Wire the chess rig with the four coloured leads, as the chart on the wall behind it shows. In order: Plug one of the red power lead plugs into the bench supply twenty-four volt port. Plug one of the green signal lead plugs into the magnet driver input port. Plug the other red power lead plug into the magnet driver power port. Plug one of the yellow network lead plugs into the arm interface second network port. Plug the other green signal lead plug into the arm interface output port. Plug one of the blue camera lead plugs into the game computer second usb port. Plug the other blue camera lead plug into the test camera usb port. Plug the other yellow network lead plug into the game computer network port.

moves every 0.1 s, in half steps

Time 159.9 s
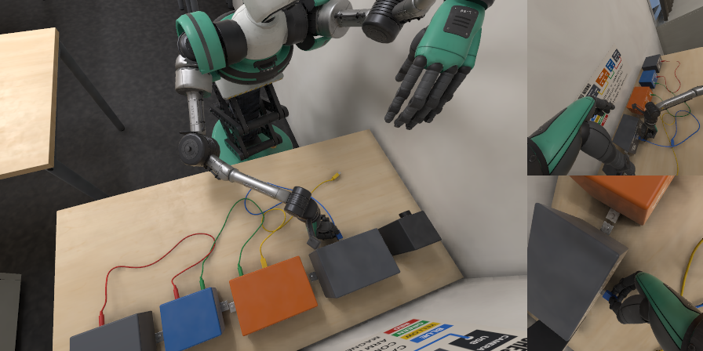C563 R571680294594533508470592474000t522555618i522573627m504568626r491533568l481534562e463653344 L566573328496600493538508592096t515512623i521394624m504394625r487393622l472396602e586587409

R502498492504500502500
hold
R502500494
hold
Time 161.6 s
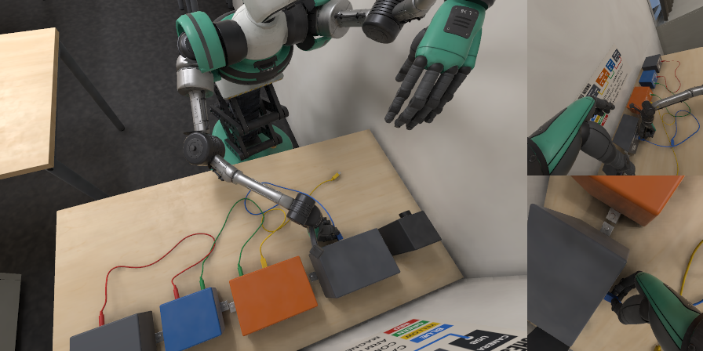C563 R571680293593535510467592481003t516555618i521572627m504572625r491533568l481534562e467651344 L566573328496600493538508592096t515512623i521394624m504394625r487393622l472396602e586587409

hold
hold
R500496496504500492500
R498494494506500490500
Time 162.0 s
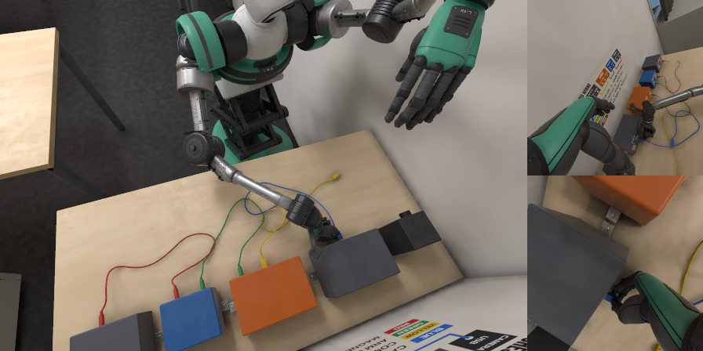C563 R571680293594532511470594483002t516555618i521573627m504571625r491533568l481534562e467651344 L566573328496600493538508592096t515512623i521394624m504394625r487393622l472396602e586587409

R502494492502500504500
R506492494496502520500t503502499m500496500
R508492494500502510500t505503498m500494500
R504494494504500492500t508504497m500491500
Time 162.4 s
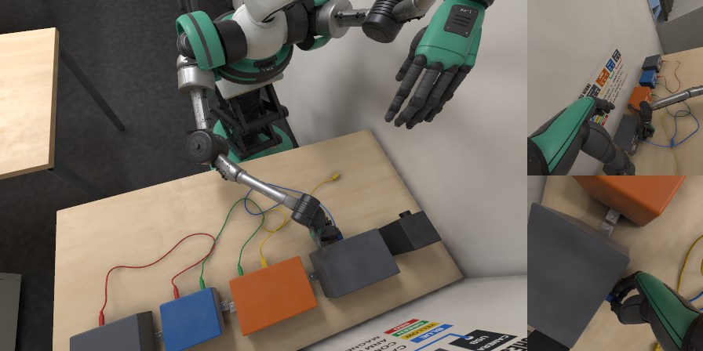C563 R572680292591539511463591483003t517554618i521572627m504570626r491533568l481534562e471648343 L566573329496600493538508592096t515512623i521394624m504394625r487393622l472396602e586587409

R500498492t508507495m500490499
R500496492500500498500t508511493
Rt505515491m501494498
R502496492498502502500
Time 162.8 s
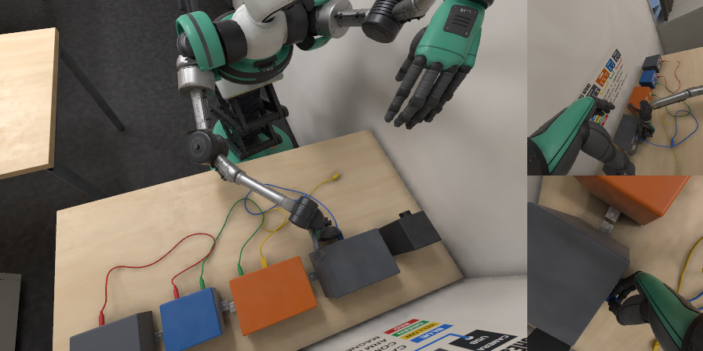C563 R572680292592536513466593486001t521552618i521570627m504566626r491533568l481534562e470649343 L566573329496600493538508592096t515512623i521394624m504394625r487393622l472396602e586587409

hold
hold
hold
R498500490498500490500
R498500488498500486500
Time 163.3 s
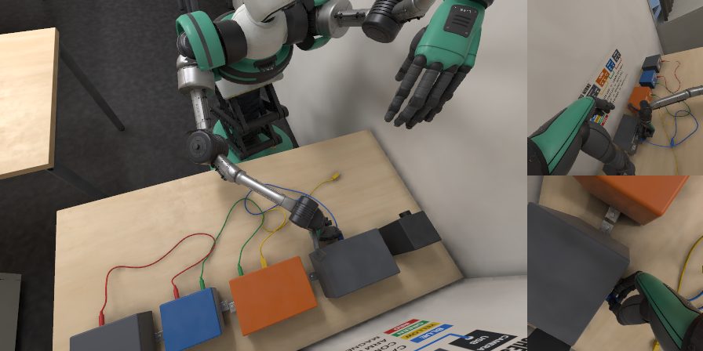C563 R572679292593535513467593485001t521553618i521571627m504566626r491533568l481534562e470649343 L566573329496600493538508592096t515512623i521394624m504394625r487393622l472396602e586587409

R500500488496502502500
R506496488494502520500t496505498m500503499
R506496488498502510500t494509496m500506499
R504498488506502490500t493509496m500507498
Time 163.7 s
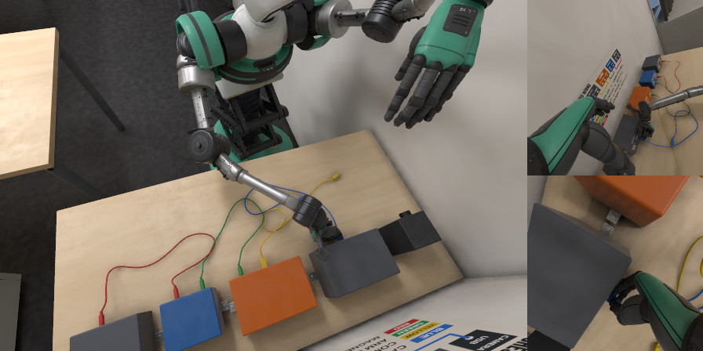C563 R572680292591540512462591484002t520553618i521571627m504568625r491533568l481534562e472647343 L566572329496600493538508592096t515512623i521394624m504394625r487393622l472396602e586587409

R500498488504500488500m500505498
R500496492500500498500t499508497i500485497m500499499
Rt503507497m500493500
R502494498498500502500
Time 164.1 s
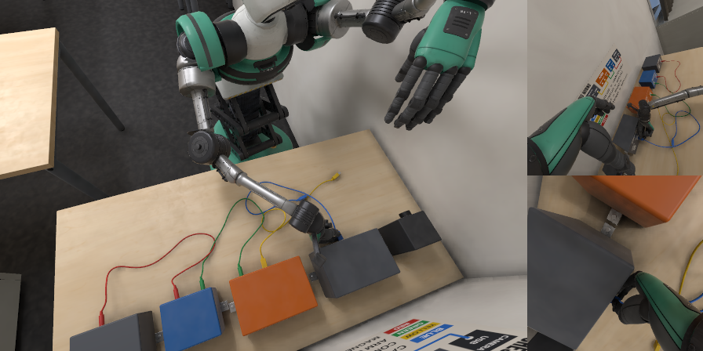C563 R572680291592536513465593487004t514554618i521572627m504574625r491533568l481534562e472648343 L566573328496600493538508592096t515512623i521394624m504394625r487393622l472396602e586587409

hold
Rt505507497m500495499
Rt506507497
Rt507492504i500510500m500511500
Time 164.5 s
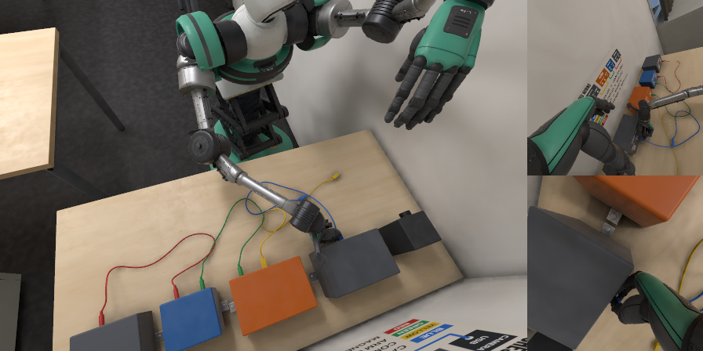C563 R572680291592537513465593487004t516553619i521572627m504572625r491533568l481534562e472648343 L566573328496600493538508592096t515512623i521394624m504394625r487393622l472396602e586587409

Rt508489505i500514500m500512500
Rt507486505i500514500m501512499
Rt498496501i500508499m500505500
Rt495504498i500499499m500499500
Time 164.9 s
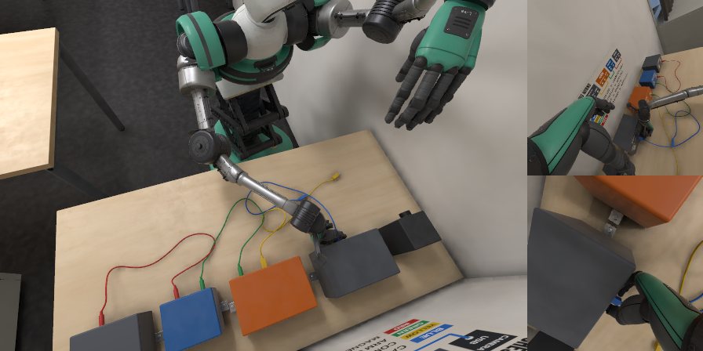C563 R572679290592536513465593487029t523541624i521585627m504584625r491533568l481534562e472647343 L566573328496600493538508592096t515512623i521394624m504394625r487393622l472396602e586587409

Rt494507497i500496499m500496501
Ri500495499m500496500
Rt499503499
hold
hold
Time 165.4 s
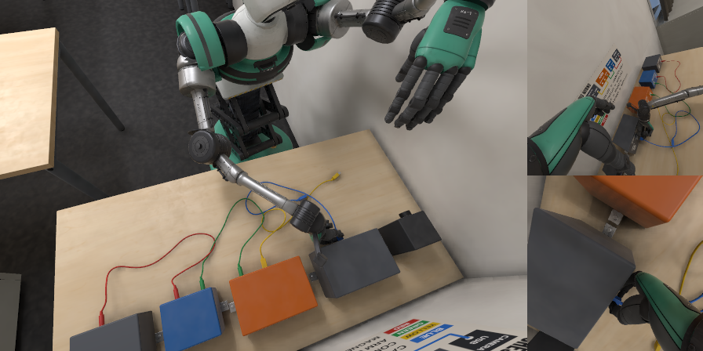C563 R572679290592536513465593487017t517549621i521580625m504581625r491533568l481534562e472647343 L566573328496600493538508592096t515512623i521394624m504394625r487393622l472396602e586587409

R476486508
R454470515
R439446537
R443428557
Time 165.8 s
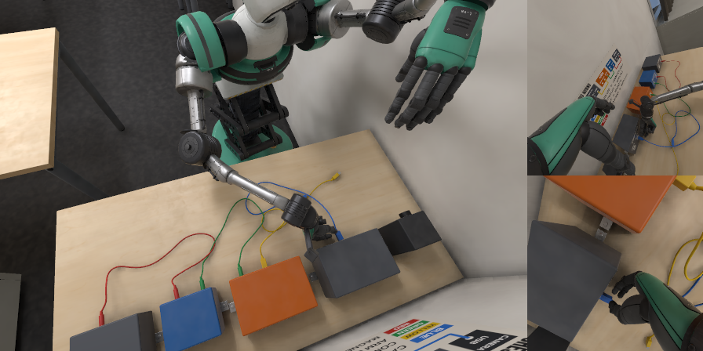C563 R566676292592537512465593486017t517549621i521580625m504580625r491533568l481534562e463649342 L566573328496600493538508592096t515512623i521394624m504394625r487393622l472396602e586587409

R455432561e440504501
R471448548
R488472528
hold
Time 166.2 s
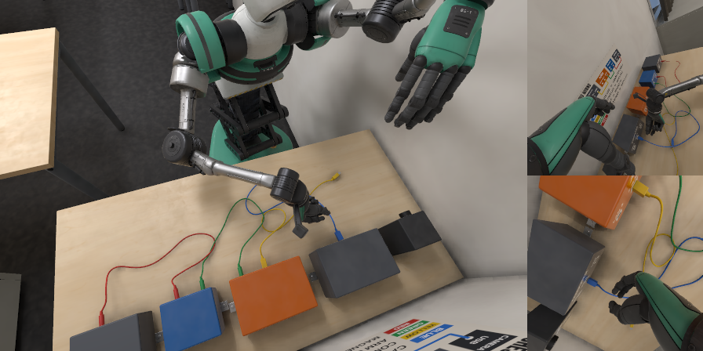C563 R558664303592537512465593486017t517549621i521580625m504580625r491533568l481534562e454649342 L566573328496600493538508592096t515512623i521394624m504394625r487393622l472396602e587587409

R500498502
hold
hold
hold
B500499501
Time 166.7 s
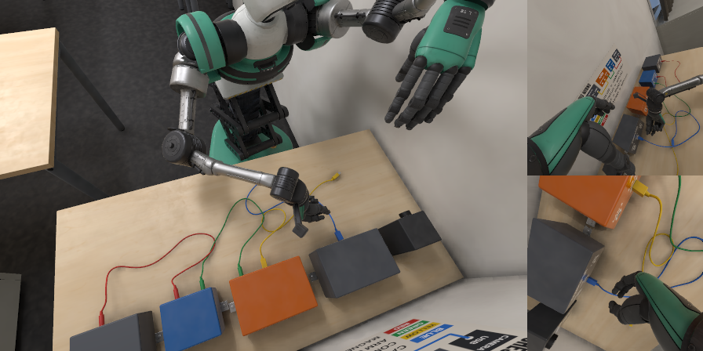C563 R558663303592537513465593486017t517549621i521580625m504580625r491533568l481534562e454649342 L566573328496600493538508592096t515512623i521394624m504394625r487393622l472396602e587587409

B501492509
B503478525
B506463543
B508450556
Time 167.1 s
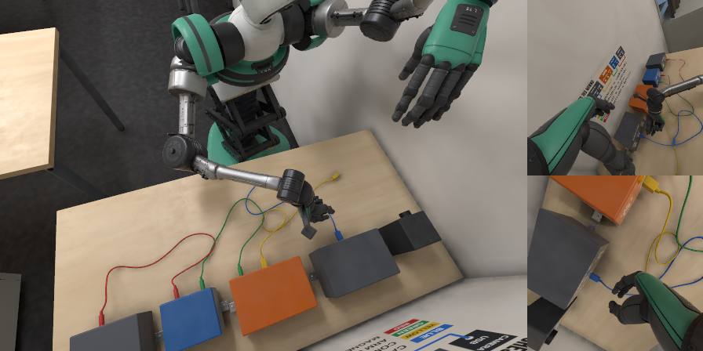C563 R562663303591537518466593484017t517549621i521580625m504580625r491533568l481534562e455649335 L569573329496600492531508595096t515512623i521394624m504394625r487393622l472396602e583587410

B510443565
B511439569
B511442567
B509449559
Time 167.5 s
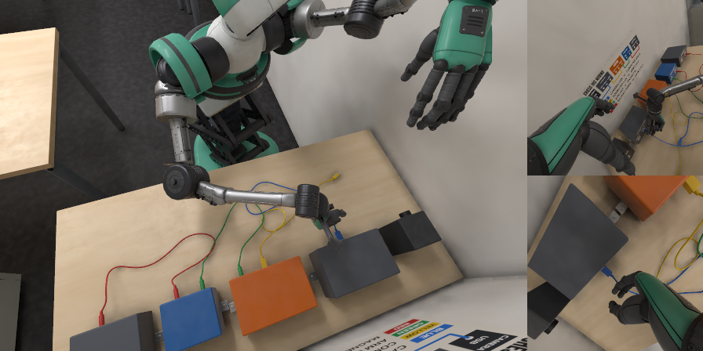C563 R571663302586536535470593478017t517549621i521580625m504580625r491533568l481534562e460649314 L572573328498600492514508599096t515512623i521394624m504394625r487393622l472396602e573587411

B506461546
B503475529
hold
hold
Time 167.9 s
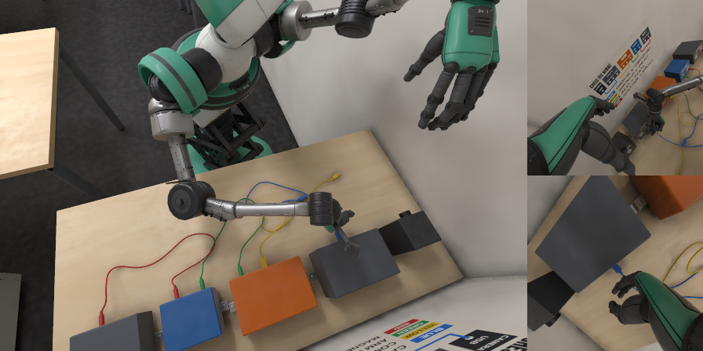C563 R576663302583536543472593476017t517549621i521580625m504580625r491533568l481534562e465649304 L575573328499600492505508600096t515512623i521394624m504394625r487393622l472396602e568587412

hold
hold
hold
hold
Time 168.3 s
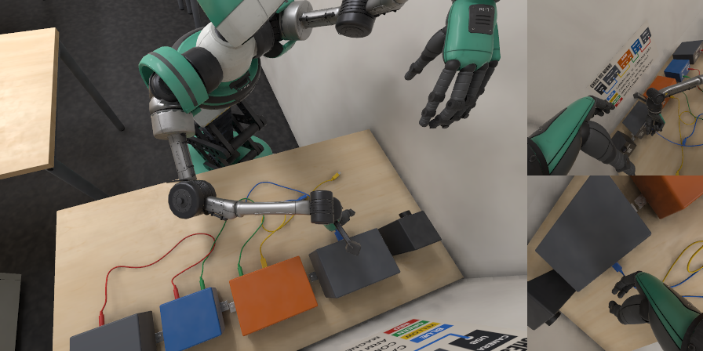C563 R576663303583537543472593476017t517549621i521580625m504580625r491533568l481534562e465649305 L575573329498600492505508600096t515512623i521394624m504394625r487393622l472396602e568587412

hold
hold
R498498500490506510500t499476502i494505492m501471480r499507498l498505498
R496498500480512520500t499468497i495499484m502463449
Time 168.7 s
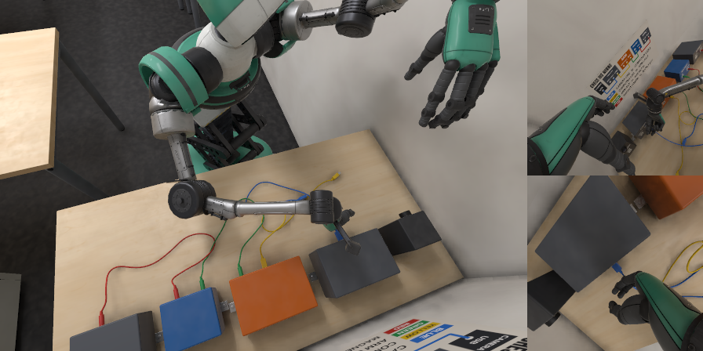C563 R576664302582539541469592474017t517546622i520580624m504574622r491534567l480535561e465648305 L575573329498600492505508600096t515512623i521394624m504394625r487393622l472396602e568587412

R494498502468518529500t499470488i496497484
R492500502461522535500t499483484i500493489
R492502500457526541500t499494488i501491496
R494506500455528543500t500504494i501491499
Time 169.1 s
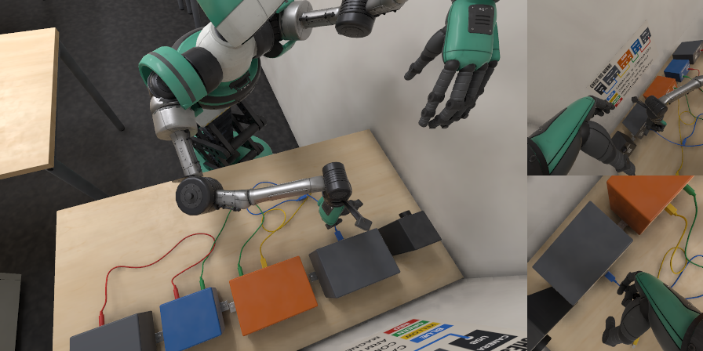C563 R574665301574565516445573460027t516517608i517574608m506544574r490540566l478539560e473641305 L575573329498600492505508600096t515512623i521394624m504394625r487393622l472396602e568587412

R496514502455528545500t501507498i501495500e572456523
R496518504457528545500t501505499i500497500e572444527
R496524502457526545500e573436535
R496528500459526543500t500501500e577438549
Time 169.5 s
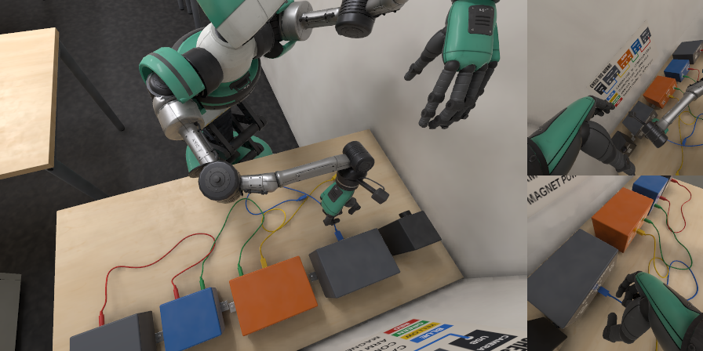C563 R572669300551584482419539455018t517523606i517568608m506543574r490540566l478539560e487631310 L575573329498600492505508600096t515512623i521394624m504394625r487393622l472396602e567587412

R496532500461526543500t500502500e579454563
R496530500465524539500t499500500i501498500e577472571
R498528500471520534500t500504499i501494498m500500498r500501498l501500498e567490571
R500522498478514526500t500501500i500499500m501500500r500501500l501500500e551498563
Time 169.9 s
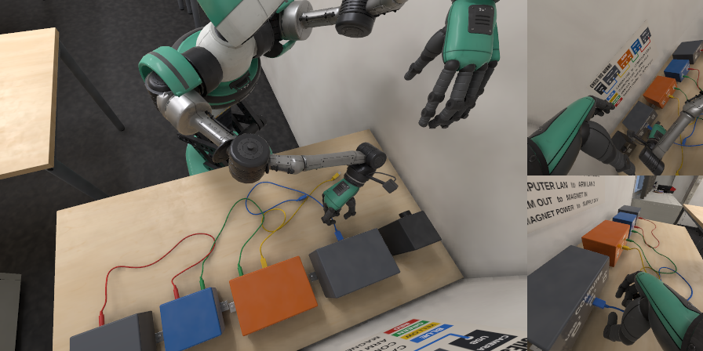C563 R570676299521586455407504464016t516524606i518566607m506543574r490540566l478539560e502624323 L575573329498600492505508600096t515512623i521394624m504394625r487393622l472396602e568587412

R500512500486508514500i499502500m500500501r500500501
Rl500500501
hold
R498500500
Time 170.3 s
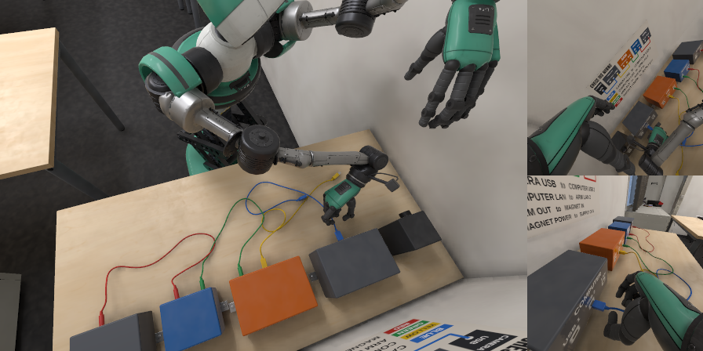C563 R570677299514584448405496468016t517525606i517568607m506543575r490540566l479539560e506625328 L575573329498600492505508600096t515512623i521394624m504394625r487393622l472396602e568587412

hold
R500504494
R502510484
R504520474
